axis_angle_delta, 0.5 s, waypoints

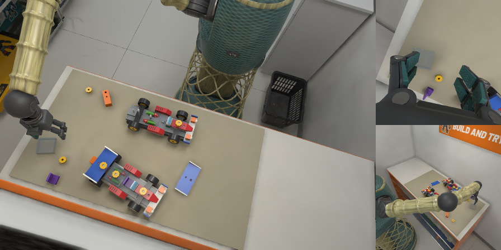R 769 -599 123, -1 0 -100, -27 96 1, 86. Base. Camera 1020 -96 1083, -42 -1 -91, -26 96 11

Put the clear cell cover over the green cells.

position: 3.2 -4.3 -2.4; rotation: -0.18 -0.14 0.97 2.6
base: 0.0 0.0 0.0
